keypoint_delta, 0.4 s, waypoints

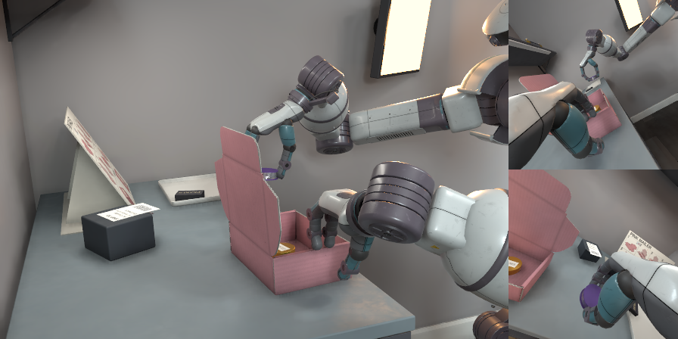R 12 296 1275, -14 99 -3, -97 -15 -20, 43, tips 22 24 153, 30 89 155, 5 87 155. L 116 354 879, -17 89 42, 31 45 -83, 50, tips 22 -23 153, 30 -93 155, 6 -94 154. Base. Camera 1283, -1 22 97, 100 5 0

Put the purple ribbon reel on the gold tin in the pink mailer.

R529497406480498499513500490t500511498i500492499m500495499 L498509504498494505507511482t499500500i501511498m500499500 B500500500
